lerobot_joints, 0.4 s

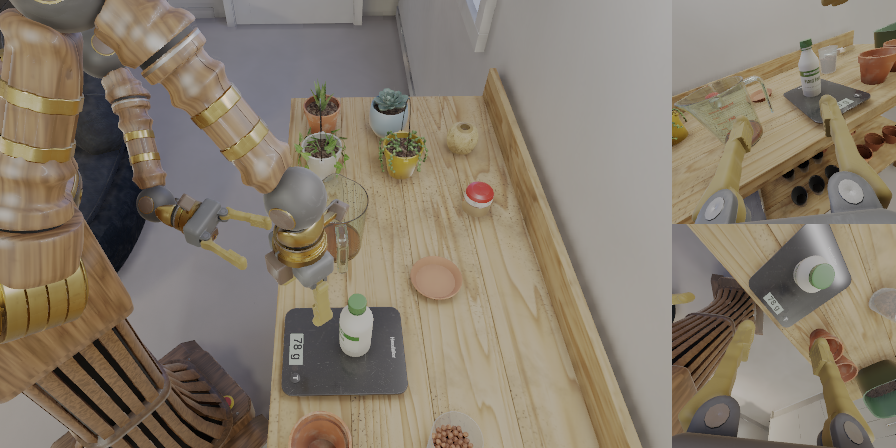R joints 152 -8 -40 131 -138 38 118, 308 -392 1088, 0 0 -100, -13 -99 0, 70. L joints 86 -2 44 107 -46 58 -43, 359 -187 979, 37 -92 -9, -93 -38 0, 84. Torso joints 481. Camera 74 -686 1710, 45 44 -78, 70 -72 0
{"right_j1.pos": 151.8, "right_j2.pos": -8.1, "right_j3.pos": -40.2, "right_j4.pos": 131.1, "right_j5.pos": -138.3, "right_j6.pos": 38.0, "right_j7.pos": 118.4, "right_grip.pos": 70, "left_j1.pos": 86.3, "left_j2.pos": -1.5, "left_j3.pos": 44.4, "left_j4.pos": 106.6, "left_j5.pos": -46.4, "left_j6.pos": 57.6, "left_j7.pos": -43.4, "left_grip.pos": 84, "t1.pos": 481.1}

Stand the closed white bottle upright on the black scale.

{"done": true}
